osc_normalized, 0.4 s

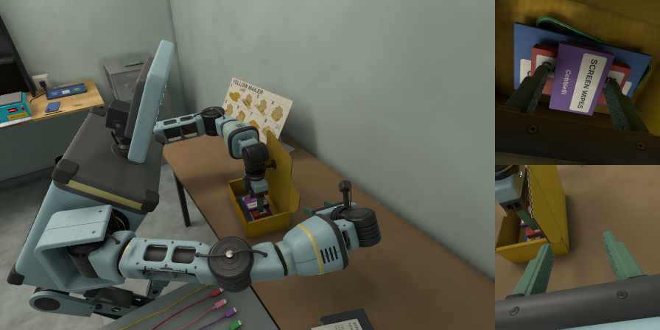R 684 -165 164, -14 86 -49, 99 17 0, 60. L 533 14 49, 1 0 -100, 17 -99 0, 69. Base. Camera 386 -755 783, 12 80 -59, 98 -17 -3

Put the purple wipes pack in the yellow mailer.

[0.000, 0.000, 0.000, 0.000, 0.000, 0.000, -0.08, -0.010, -0.003, 0.150, -0.004, -0.003, -0.001, -0.25, 0.000, 0.000, 0.000]
